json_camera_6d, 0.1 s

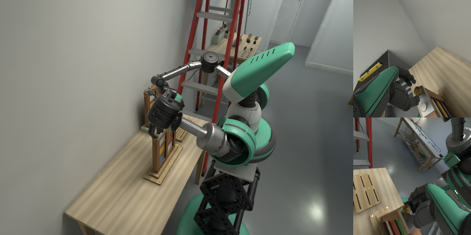R -11 -52 1350, -6 78 62, 99 -4 13, 32, tips 15 23 125, 23 70 125, 6 70 125, -10 40 66, -22 39 59. L -107 79 1180, -5 78 62, 47 -53 71, 32, tips 15 -23 125, 23 -70 126, 6 -71 126, -10 -40 66, -22 -39 59. Base. Camera 1158, 5 -78 -62
{"right": {"position": [-0.011, -0.052, 1.350], "rotation": [-0.127, -0.623, 0.772, 0.990, -0.035, 0.135], "gripper": 0.032, "thumb": [0.015, 0.023, 0.125], "index": [0.023, 0.070, 0.125], "middle": [0.006, 0.070, 0.125], "ring": [-0.010, 0.040, 0.066], "little": [-0.022, 0.039, 0.059]}, "left": {"position": [-0.107, 0.079, 1.180], "rotation": [-0.884, -0.328, 0.334, 0.465, -0.533, 0.707], "gripper": 0.032, "thumb": [0.015, -0.023, 0.125], "index": [0.023, -0.070, 0.126], "middle": [0.006, -0.071, 0.126], "ring": [-0.010, -0.040, 0.066], "little": [-0.022, -0.039, 0.059]}, "base": [0.000, 0.000, 0.000]}

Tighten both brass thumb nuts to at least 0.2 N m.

{"right": {"position": [-0.011, -0.052, 1.350], "rotation": [-0.125, -0.624, 0.771, 0.990, -0.033, 0.134], "gripper": 0.033, "thumb": [0.015, 0.022, 0.125], "index": [0.023, 0.070, 0.125], "middle": [0.006, 0.070, 0.126], "ring": [-0.010, 0.040, 0.066], "little": [-0.022, 0.039, 0.059]}, "left": {"position": [-0.107, 0.079, 1.180], "rotation": [-0.883, -0.329, 0.336, 0.467, -0.533, 0.706], "gripper": 0.032, "thumb": [0.015, -0.023, 0.125], "index": [0.023, -0.070, 0.126], "middle": [0.006, -0.071, 0.126], "ring": [-0.010, -0.041, 0.066], "little": [-0.021, -0.039, 0.059]}, "base": [0.000, 0.000, 0.000]}
